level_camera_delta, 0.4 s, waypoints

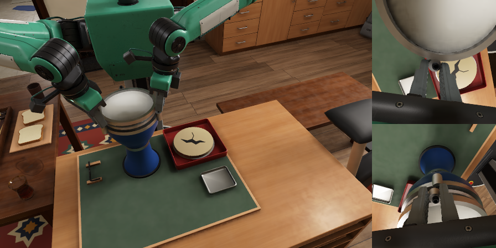R -256 458 519, 14 98 16, -78 1 62, 17. L -93 458 585, -20 98 2, 14 0 99, 17. Base. Camera 753, -3 68 74, 100 4 0

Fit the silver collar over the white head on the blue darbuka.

R499509501501501500484 L500508500502501500483 B500500500
